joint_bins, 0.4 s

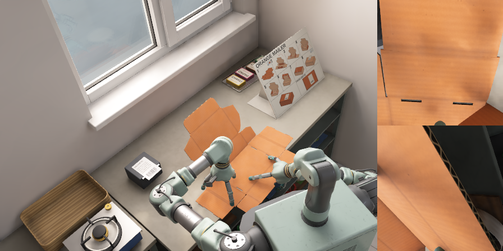R joints 27 38 -48 131 51 -94 -55, 469 -120 -16, 61 30 -73, -71 61 -34, 142, tips 0 -82 147, 71 41 146, -71 41 147. L joints 72 24 -74 105 126 -133 8, 453 95 38, -4 6 -100, 48 88 3, 142, tips 0 82 147, 71 -41 146, -71 -41 146. Torso joints 263. Base. Camera -380 391 1291, 70 -17 -70, -35 -93 -13

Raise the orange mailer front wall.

128 128 128 128 128 128 128 240 128 128 128 128 128 128 128 128 128 113 130 141 138 121 120 88 255 128 128 128 128 128 128 128 128 128 128 128 128 128
